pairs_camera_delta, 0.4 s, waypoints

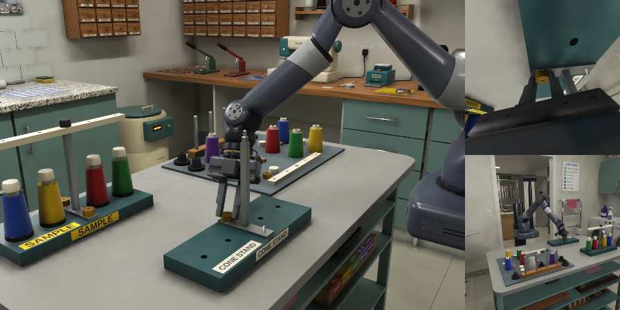R -11 128 962, -16 97 -20, 94 9 -32, 27. Base. Camera 1274, -1 -95 -31

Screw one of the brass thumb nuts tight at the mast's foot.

position x=+1 y=+0 z=+0 rotation rx=+0.0 ry=+2.0 rz=+0.1 grip=+10 | base forward=+0 left=+0 turn_left=+0.0
